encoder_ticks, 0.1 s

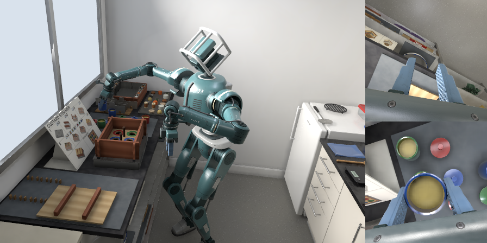R joints 84 85 -88 93 -107 74 53, 450 -561 976, 26 -23 -94, -67 -74 0, 55. L joints 96 59 -79 101 96 -105 21, 448 302 1087, 0 0 -100, 37 93 0, 34. Torso joints 420. Base. Camera 1108 1329 1838, -52 -73 -44, -83 55 6
3002,3013,1052,3107,831,2888,2650,55,3135,2722,1151,3201,3142,852,2291,34,420,0,0,2048

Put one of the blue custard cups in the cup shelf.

3063,2979,1016,3181,819,2943,2748,46,3129,2723,1156,3201,3140,852,2291,34,420,0,0,2048
